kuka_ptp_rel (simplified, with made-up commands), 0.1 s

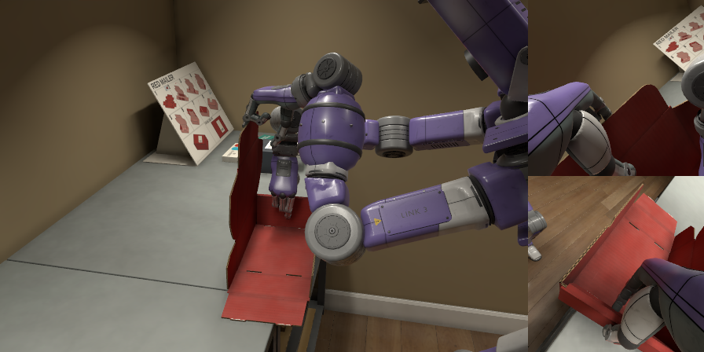R joints 102 13 -57 67 75 -96 -59, 574 -26 843, 10 -30 -95, -26 91 -31, 10, tips 15 29 124, 15 64 125, 7 44 66, -10 42 58. L joints 96 21 -30 117 25 -104 36, 593 94 1073, 40 -4 -92, -91 10 -40, 39, tips 15 -10 124, 15 -84 126, 6 -44 75, -10 -40 66. Torso joints 328. Base. Camera 152 1011 1385, 40 -84 -37, -90 -43 0

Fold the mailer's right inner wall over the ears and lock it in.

R: GRIP(0.0)
R: SET_thumb({thumb_x 0.3, thumb_y 1.1, thumb_z -0.5})
R: SET_index({index_x 0.3, index_y -1.0, index_z -0.6})
